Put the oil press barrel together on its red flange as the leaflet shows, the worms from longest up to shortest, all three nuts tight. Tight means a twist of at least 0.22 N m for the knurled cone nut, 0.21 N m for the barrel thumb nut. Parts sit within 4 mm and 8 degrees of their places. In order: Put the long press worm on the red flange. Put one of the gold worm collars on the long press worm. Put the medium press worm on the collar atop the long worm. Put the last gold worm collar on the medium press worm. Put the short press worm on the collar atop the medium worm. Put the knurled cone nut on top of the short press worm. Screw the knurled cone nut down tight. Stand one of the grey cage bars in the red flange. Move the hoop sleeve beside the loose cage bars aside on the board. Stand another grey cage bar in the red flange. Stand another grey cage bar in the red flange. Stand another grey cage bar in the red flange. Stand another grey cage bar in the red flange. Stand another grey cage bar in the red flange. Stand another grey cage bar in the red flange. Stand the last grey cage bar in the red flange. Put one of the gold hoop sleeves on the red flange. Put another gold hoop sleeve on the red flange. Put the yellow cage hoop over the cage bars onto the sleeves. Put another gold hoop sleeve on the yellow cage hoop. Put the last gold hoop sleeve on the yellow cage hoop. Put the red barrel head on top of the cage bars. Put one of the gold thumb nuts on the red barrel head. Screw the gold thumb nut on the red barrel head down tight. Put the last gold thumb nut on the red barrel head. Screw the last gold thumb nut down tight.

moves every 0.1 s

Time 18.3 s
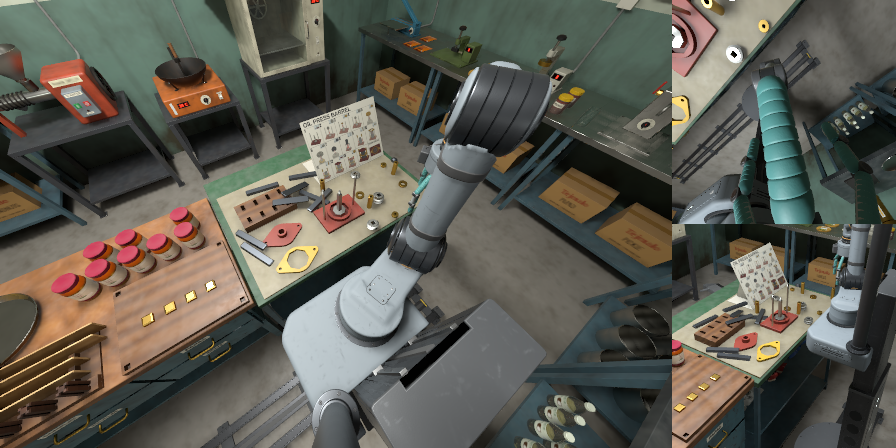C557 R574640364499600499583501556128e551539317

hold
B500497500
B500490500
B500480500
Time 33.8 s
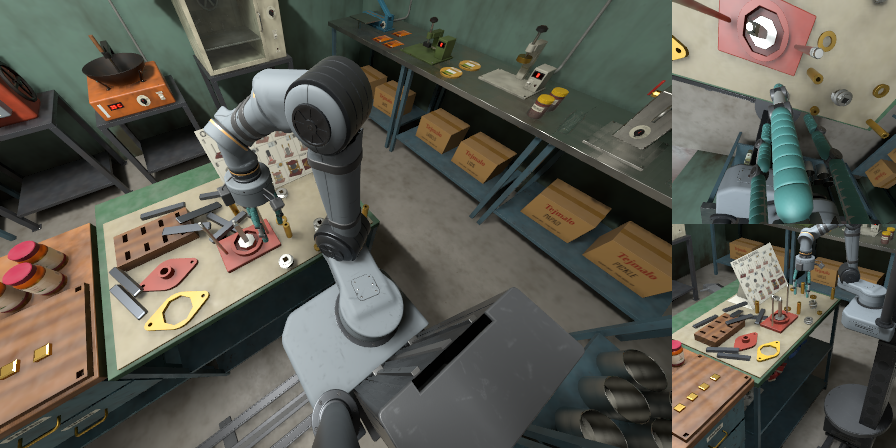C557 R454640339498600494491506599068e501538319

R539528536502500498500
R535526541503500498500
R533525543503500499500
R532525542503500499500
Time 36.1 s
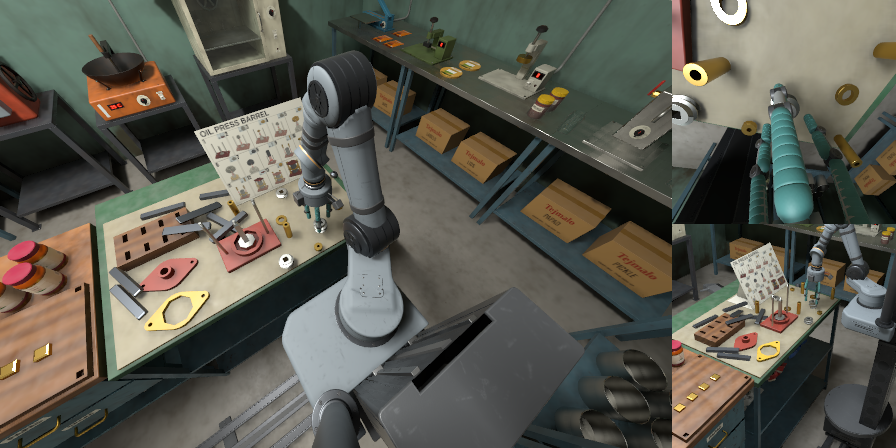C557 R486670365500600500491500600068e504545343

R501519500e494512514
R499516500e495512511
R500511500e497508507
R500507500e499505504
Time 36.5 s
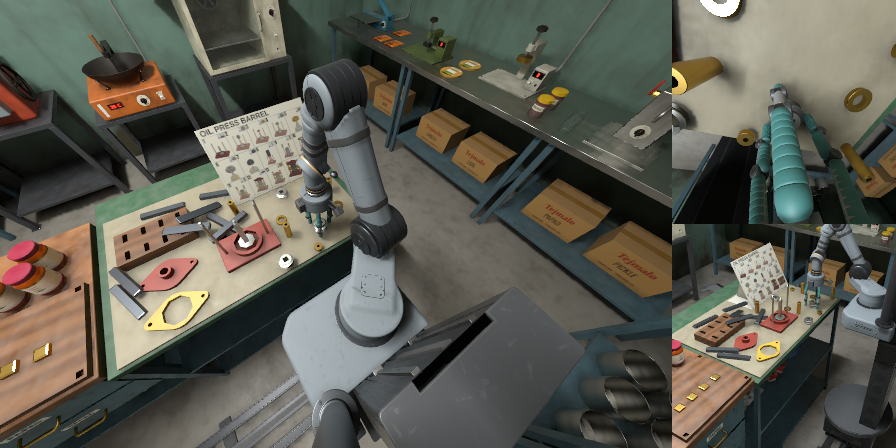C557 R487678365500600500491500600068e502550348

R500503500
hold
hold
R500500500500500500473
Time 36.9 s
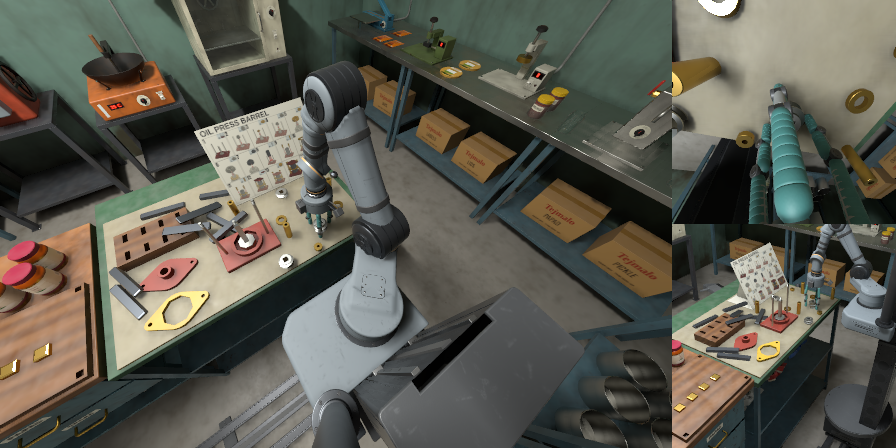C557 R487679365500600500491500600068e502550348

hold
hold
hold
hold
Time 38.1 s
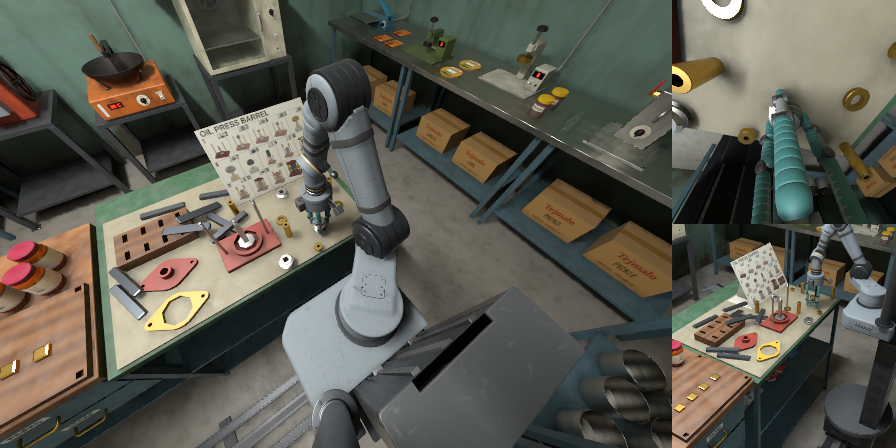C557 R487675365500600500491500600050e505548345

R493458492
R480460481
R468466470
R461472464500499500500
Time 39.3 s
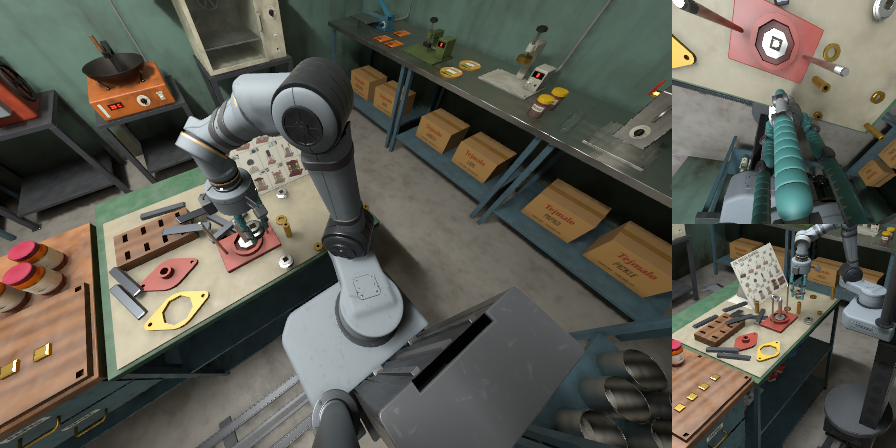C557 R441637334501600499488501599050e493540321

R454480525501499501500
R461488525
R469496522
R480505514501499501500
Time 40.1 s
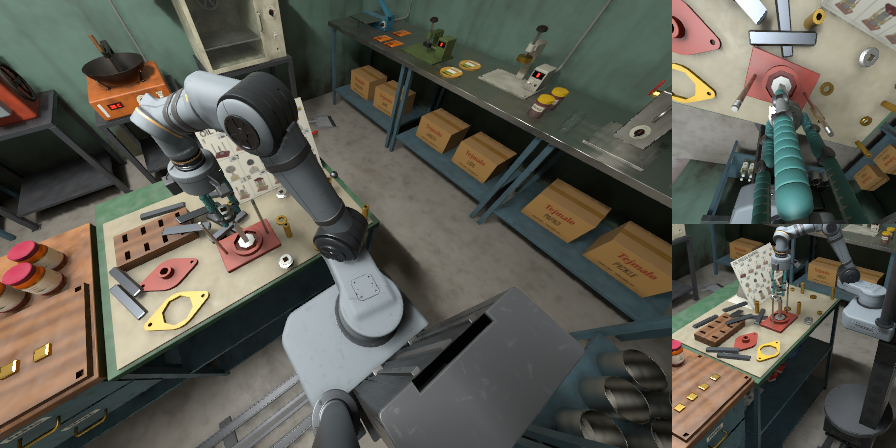C557 R421635346500600499487501599050e474546326

hold
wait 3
R501500500
R502502499
R503503499500499500500
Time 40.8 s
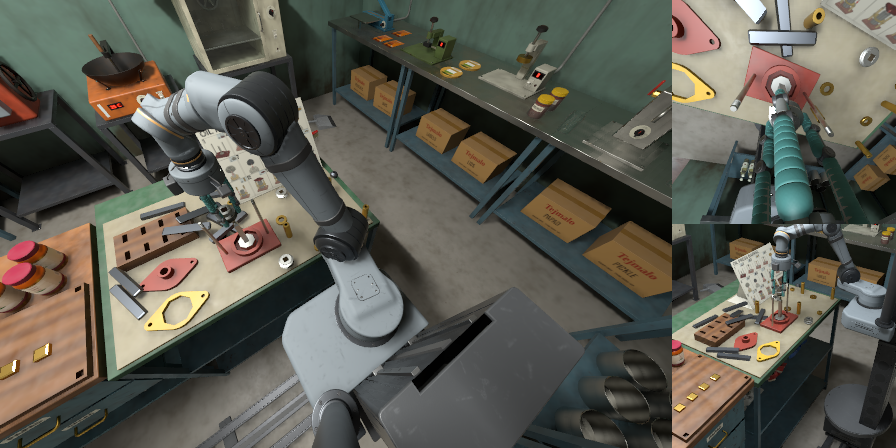C557 R421636345500600499487501599050e475546326

R503503499
R503503499500499499500
R503503498
R502504499
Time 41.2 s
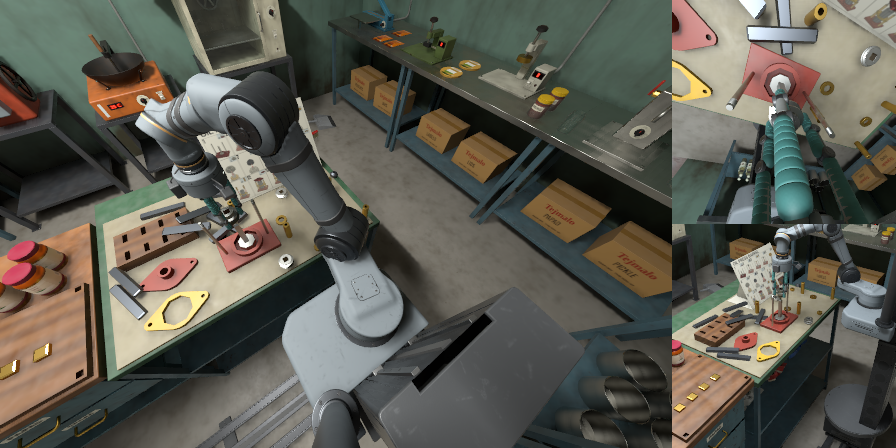C557 R422638345501600500485501599050e475546326

R501504500
R501504500
R501504500
R500504500
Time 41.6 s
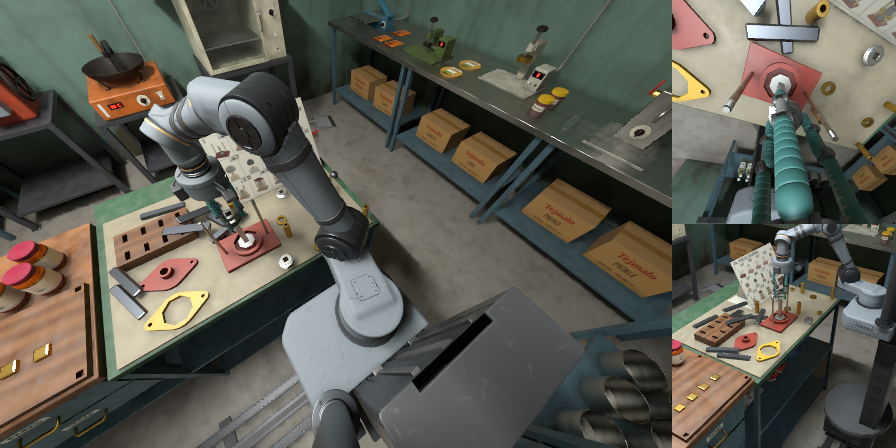C557 R423640345501600500485501599050e475546326

R500504500500499500500
R500504500
R500504500
R500504500
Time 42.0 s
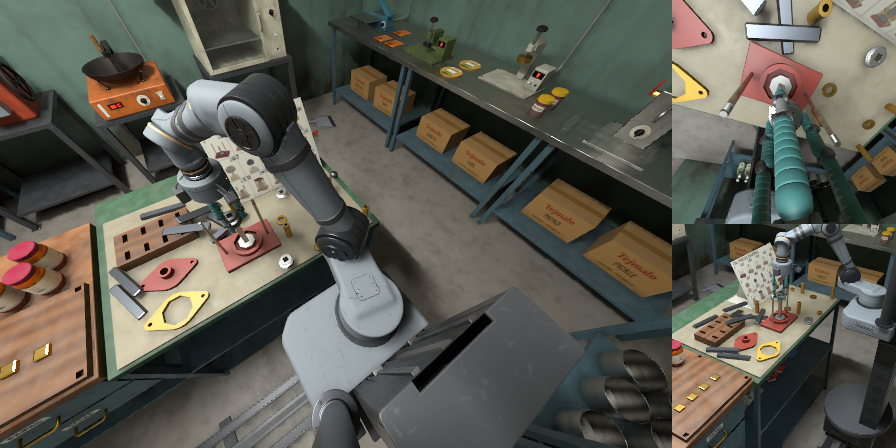C557 R423642345501600500484501599050e474547327

R500504499
R501504499
R500504500
R501503499
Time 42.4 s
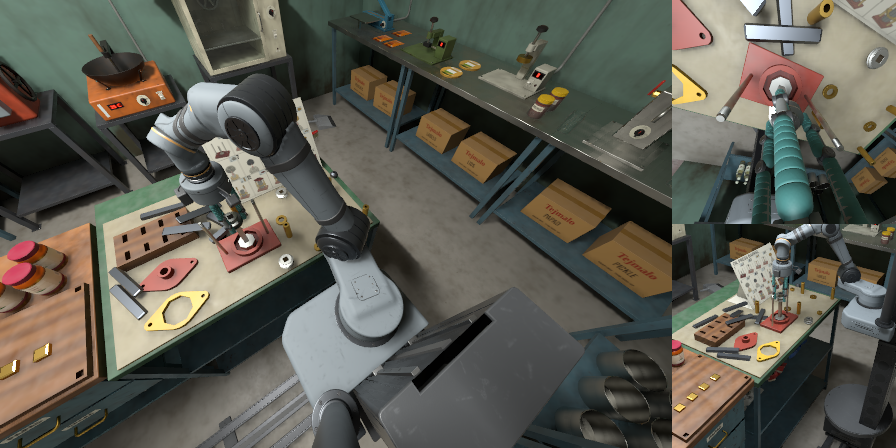C557 R422644345500600500484500599050e474547327

hold
hold
R501510498
R501521497
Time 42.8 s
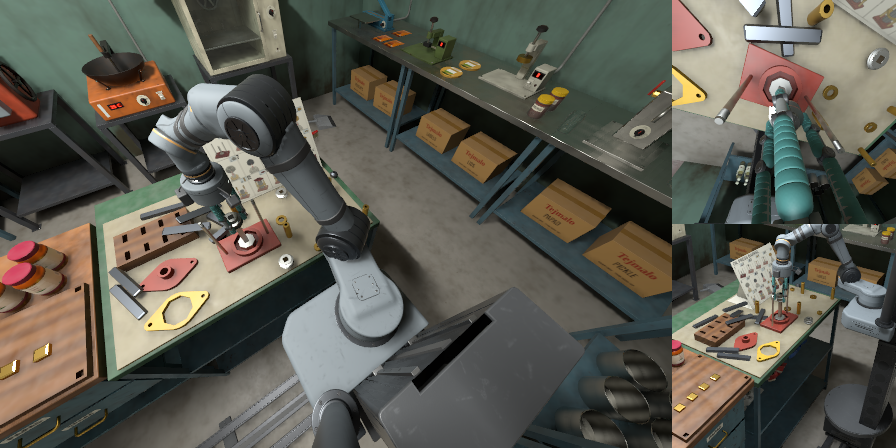C557 R422646345500600500484500599050e473548327

R501531497498500499500
R502536497
R502538497
R502535497
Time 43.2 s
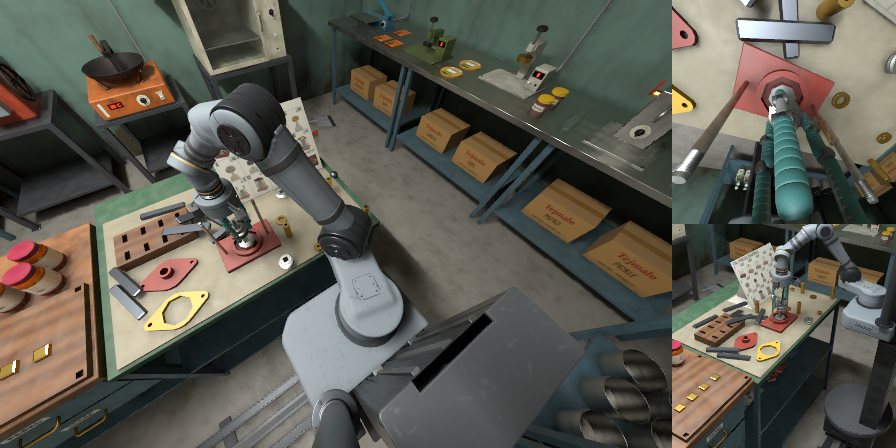C557 R422661345500600500485500599050e468552330

R502525497
R502515496
R502510496
R502508496
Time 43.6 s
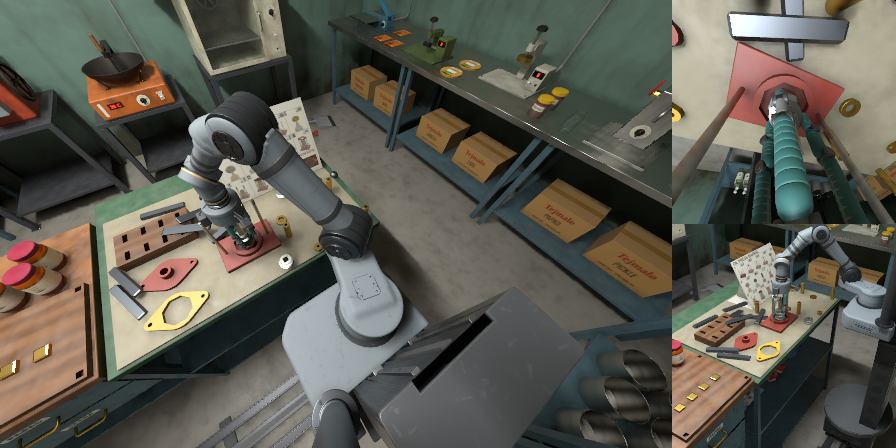C557 R422669345500600500485500599050e464555331

R502505496
hold
hold
R500499499500500500500
hold
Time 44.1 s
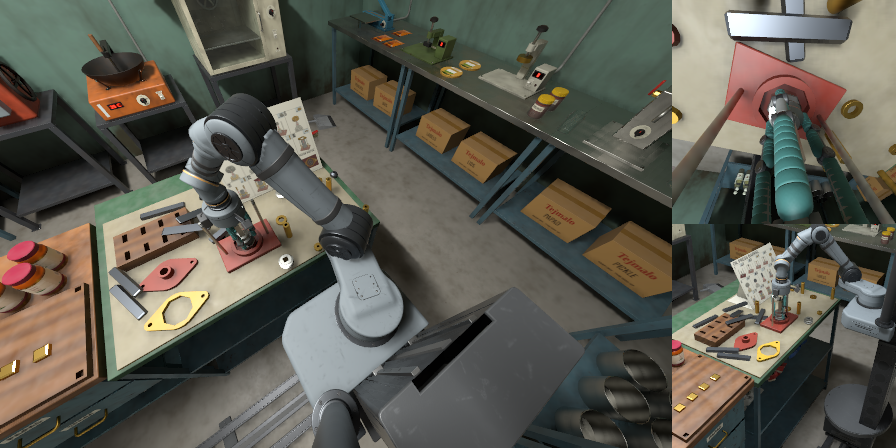C557 R422670345500600500485500599050e464556331

hold
hold
R500499500500500500500
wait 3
R500499500500500500514
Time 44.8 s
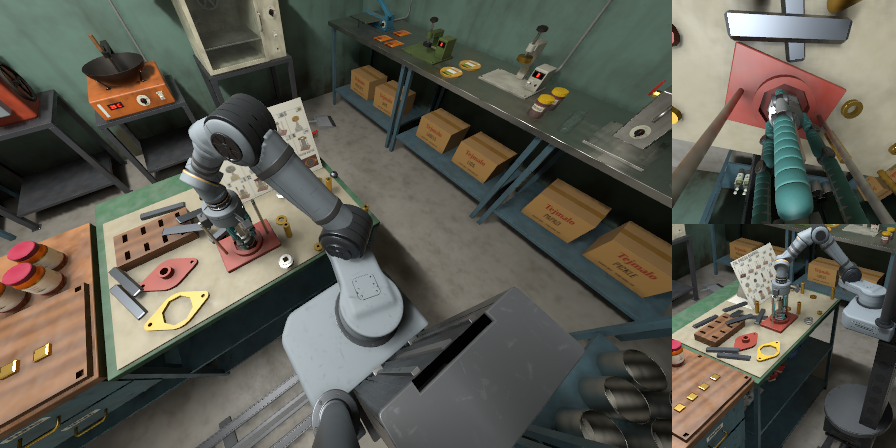C557 R422670345500600500485500599050e463556331

R500500500500500500511
hold
hold
hold
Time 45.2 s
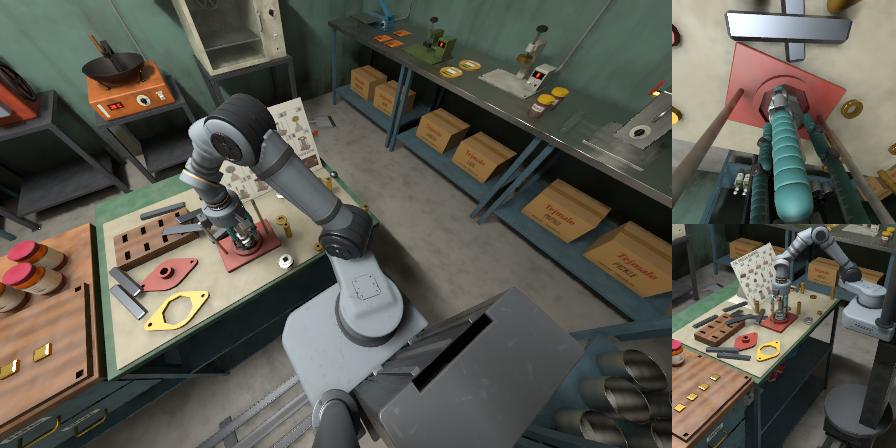C557 R422670345500600500485500599061e463556331

R501500499
R501500497499500499500
R501495497498500499500
R500488499
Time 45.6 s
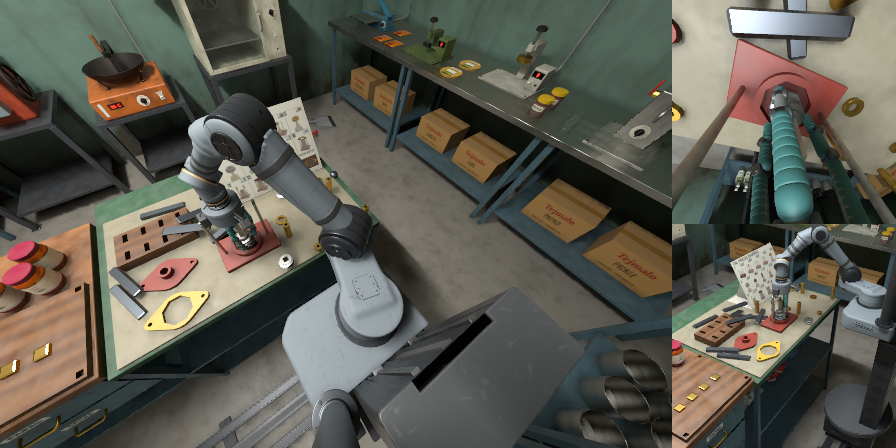C557 R423670345501600499485502599061e464556331

R500477500
R500467500
R500458500
R500453500
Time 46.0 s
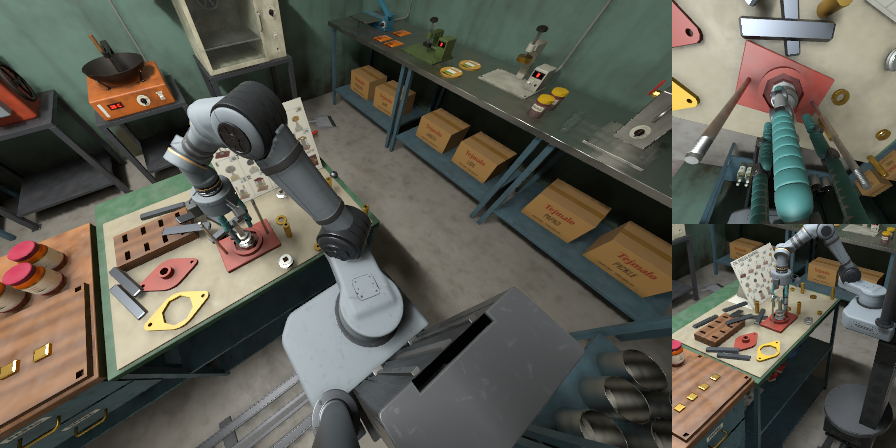C557 R422653345501600498485502599061e469550329

R498451502
R496453503
R484471511500502499500
R467497521499504500500
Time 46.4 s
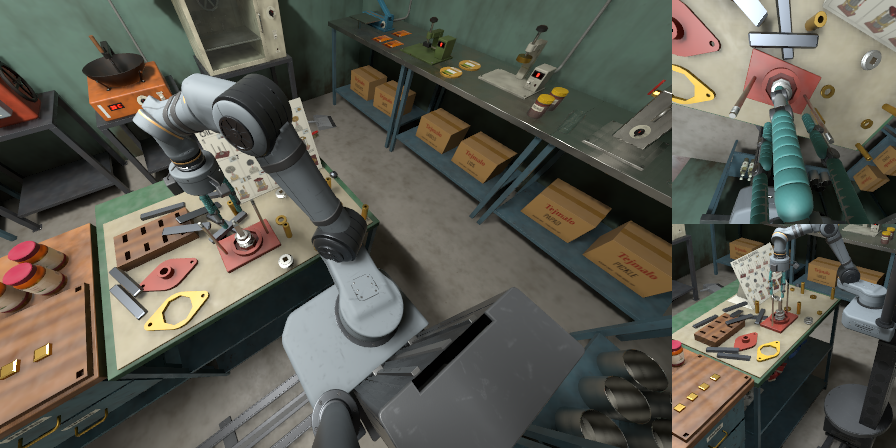C557 R417637348500600498487502599061e471547328

R465519531498506501500
R478531537498508502500
R503531536498508502500
R528527532499507503500
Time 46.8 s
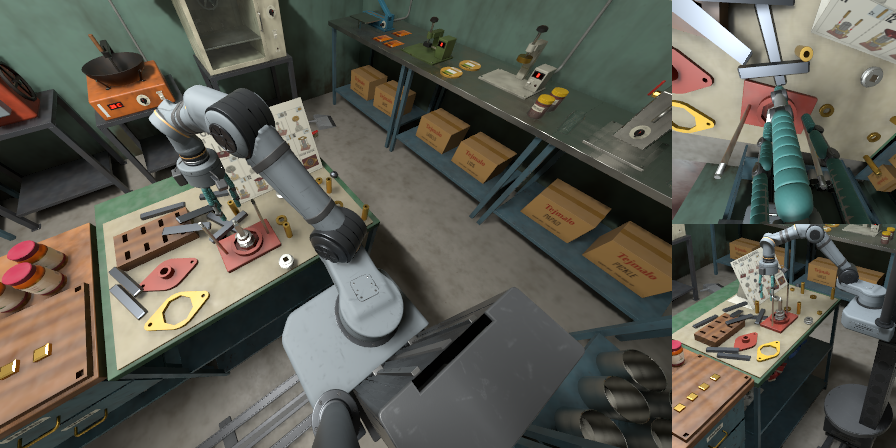C557 R413649362499600494497506600061e462557337

R543524527499507503500
R548522525499506502503
R548523523498506502500
R546524522498506502500
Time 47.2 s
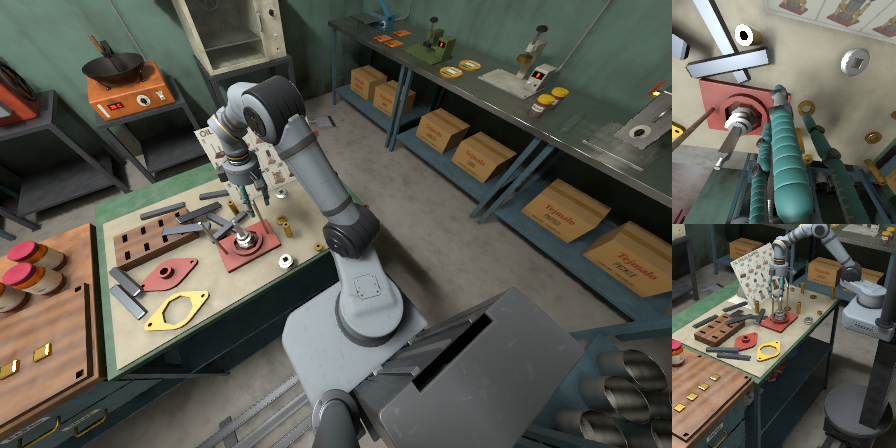C557 R430658372495600493505508600064e474555346

R540526519498505501500
R531528514499503500500
R518526508
R508520503500501500500
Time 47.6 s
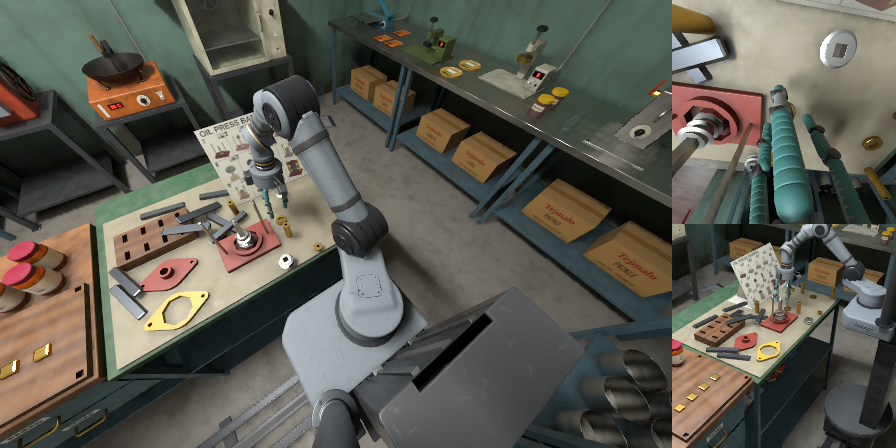C557 R444671378494599491510510599064e481558353

R503512501
hold
hold
hold
hold
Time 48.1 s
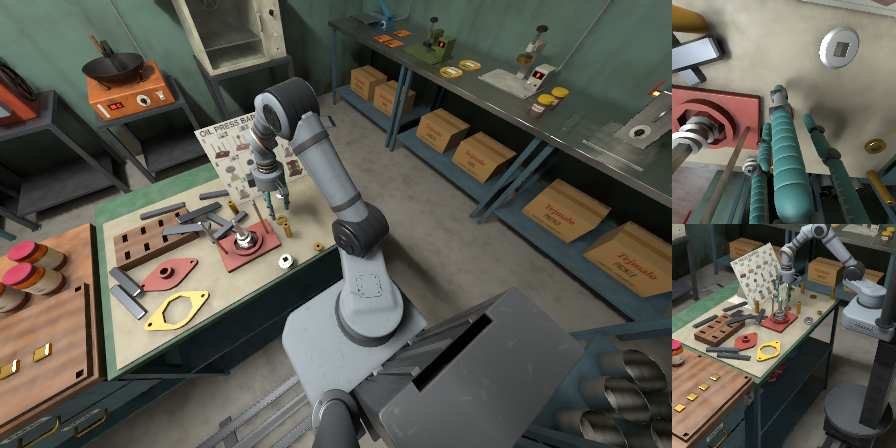C557 R444673378494599491511510599064e480559354

R505505494
R509509488501500500500
R509512488
R506513492
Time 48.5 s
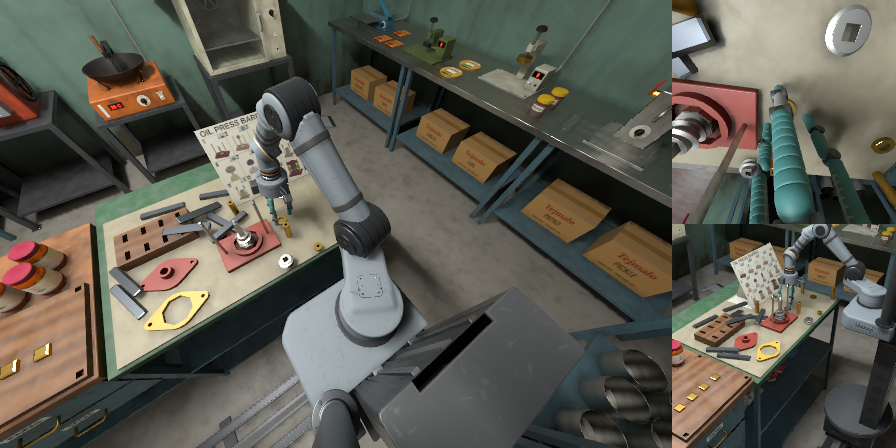C557 R447677375494599492511508599064e481559353

R503512496500500500500
R500509498
hold
hold
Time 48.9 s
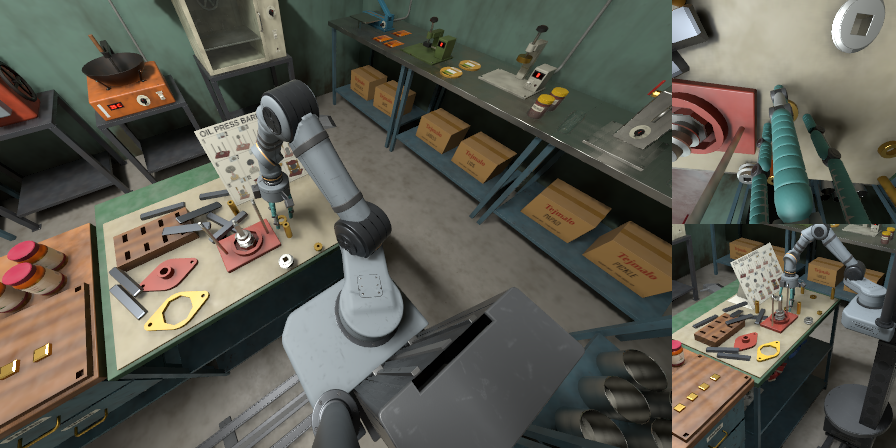C557 R448680374494599492511508599064e480560354

R500500500
R500500500500500500470
hold
hold
hold
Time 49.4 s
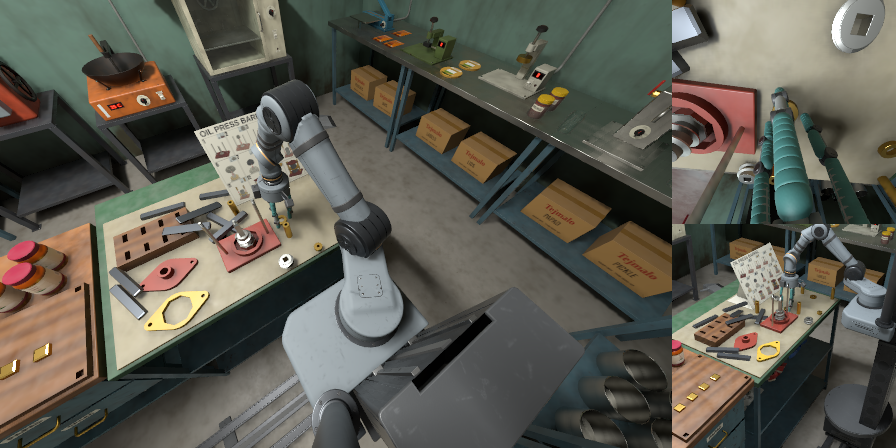C557 R448680374494599492511508599056e480560354

hold
hold
hold
hold
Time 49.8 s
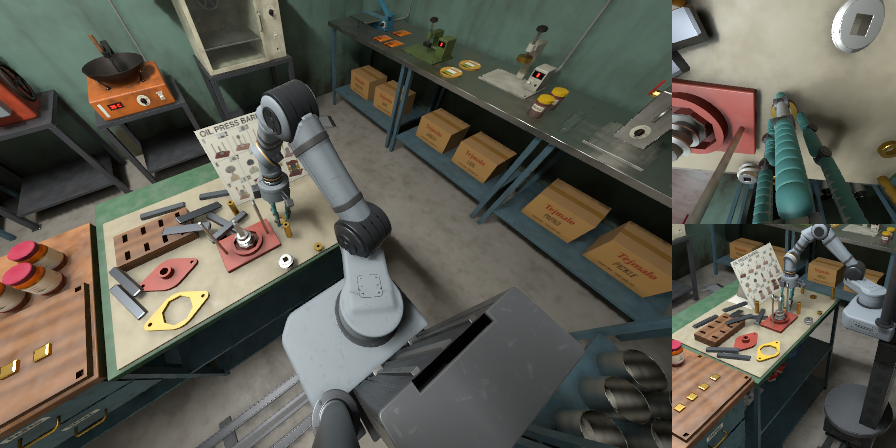C557 R448680374494599492511508599041e480560354

R500500500500500500493
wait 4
R500491501500500501500
R501480501
R501466500
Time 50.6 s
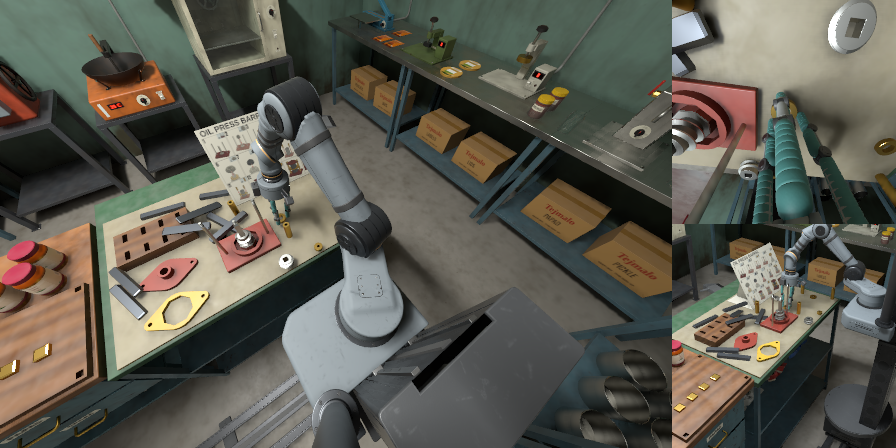C557 R448676374493599492511508599041e482558352

R501456500
R500447500500500499500
R500442500501500499504
R501439500501500498500
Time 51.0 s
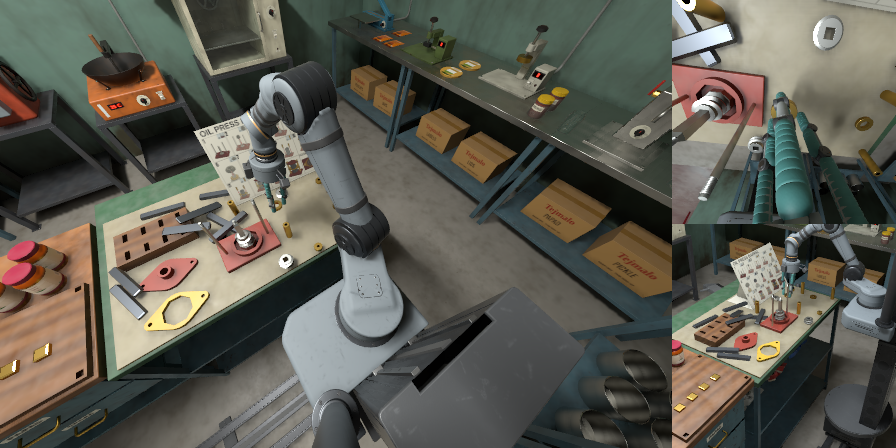C557 R448654374492599493511507599041e490549344

R500439499
R497440496
R493443492
R483451481500500498500
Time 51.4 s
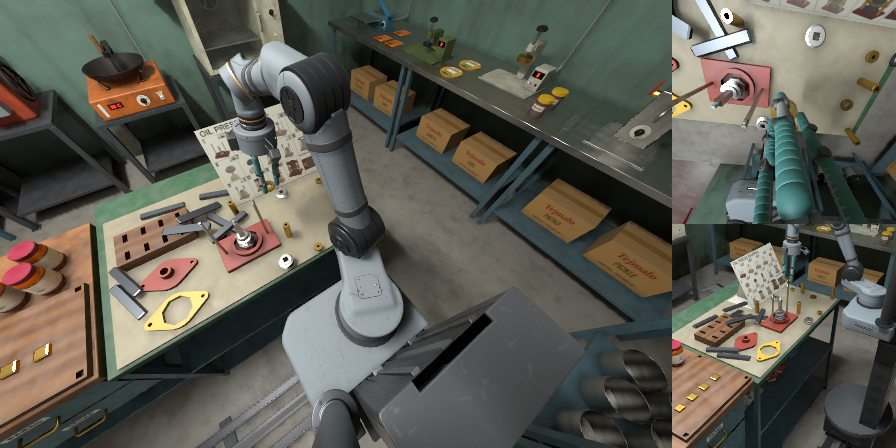C557 R447628372493600494511507599041e494544336

R472462470501500498500
R463476461501501498500
R460488458
R463501462500500499500
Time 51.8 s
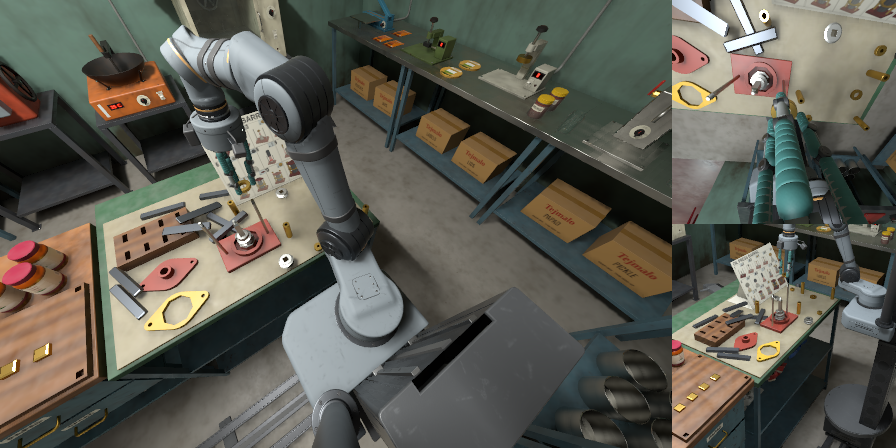C557 R435616359496600495512505599041e486543329

R469512468501499499500e480504492
R478521477
R486526486
R493530492
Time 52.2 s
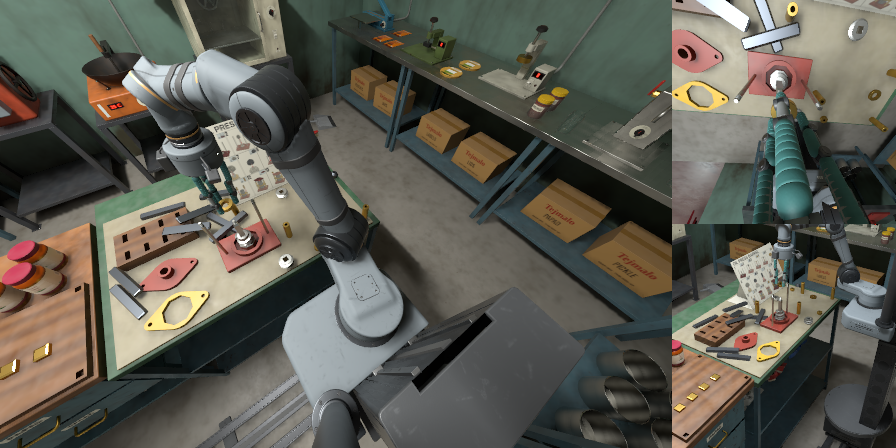C557 R423624346498600497511504599041e479544326

R496530496
R499525499500500500500
R500518500
R500510501
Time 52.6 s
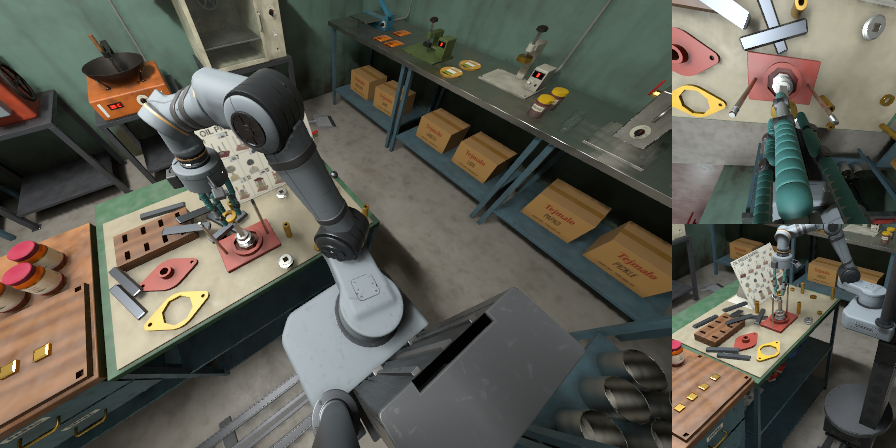C557 R422635345498600496511504599041e477545327

hold
hold
R501500500
hold
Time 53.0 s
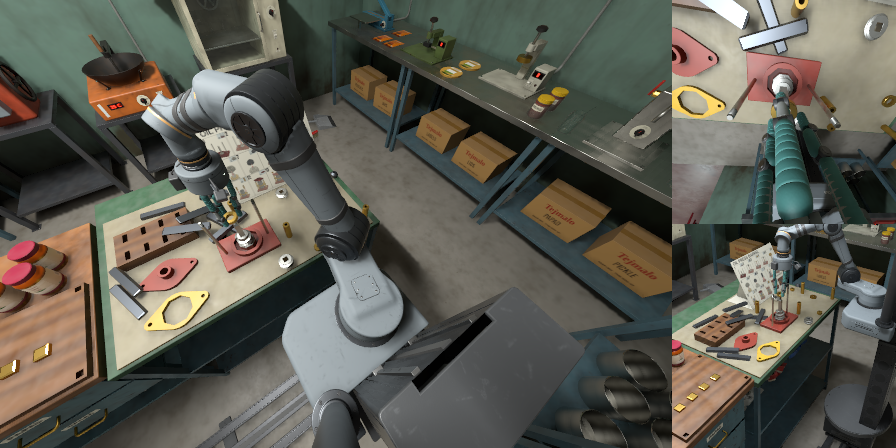C557 R422636345498600496511504599041e477546327

hold
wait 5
R501501501500501501500
R501502501499501502500
R501504501499501502500
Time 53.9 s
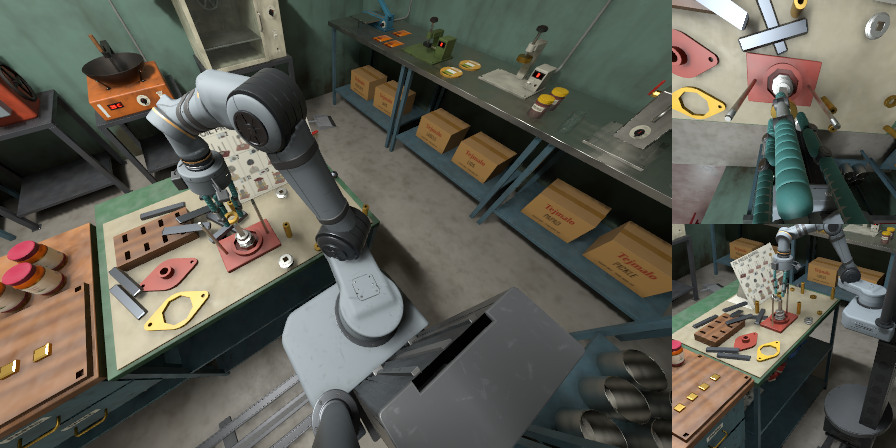C557 R423637346496600496512505599041e478545327

R501505500499501503500
R501505500
R500504500
R500504500
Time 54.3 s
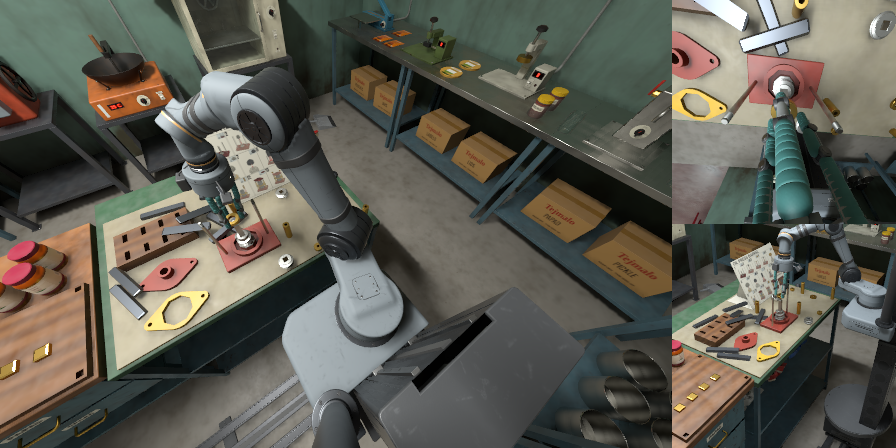C557 R423639346494600495513506599041e479545328

R500505500
R500505500
R500505500
R500505500
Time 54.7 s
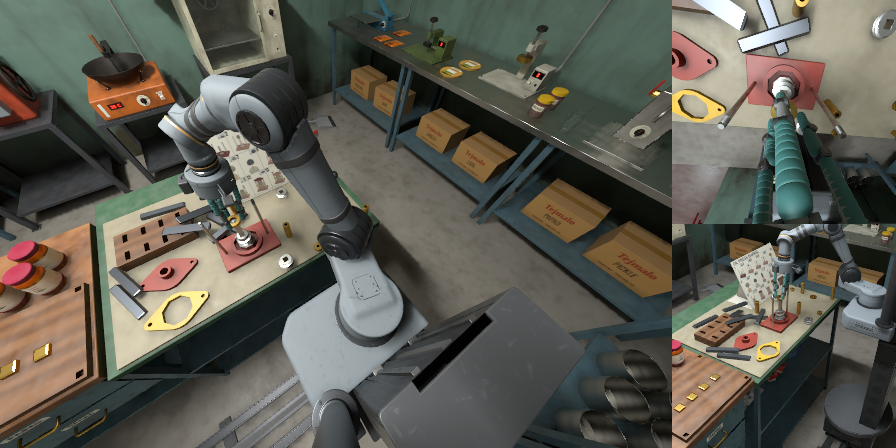C557 R423641346494600495513506599041e478546328

R500504500
R500504500
R500505500
R500505500
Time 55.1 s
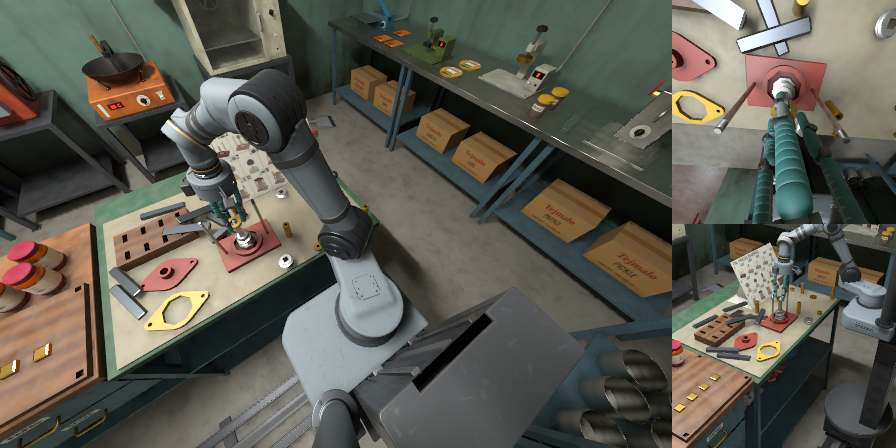C557 R423644346494600495513506599041e478546329

R500505500
hold
R500501499
R500500500
R500500500
hold
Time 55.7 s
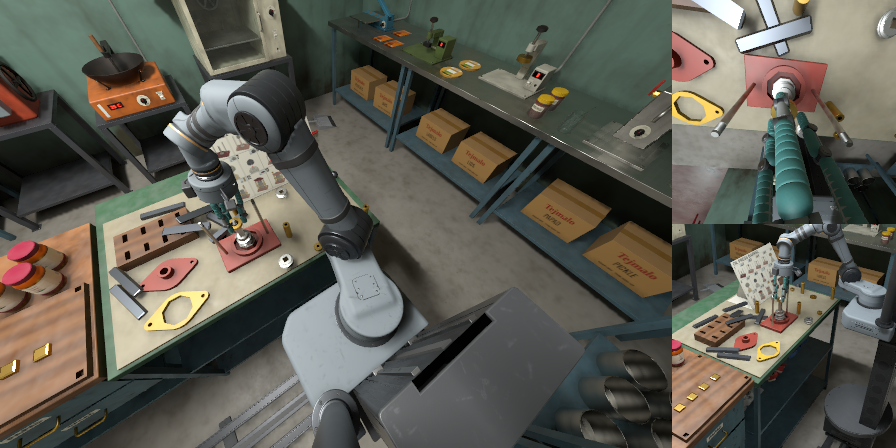C557 R423645346494600495513506599041e477547329

R500504500
R500513500
R500522500500499500500
R500527500
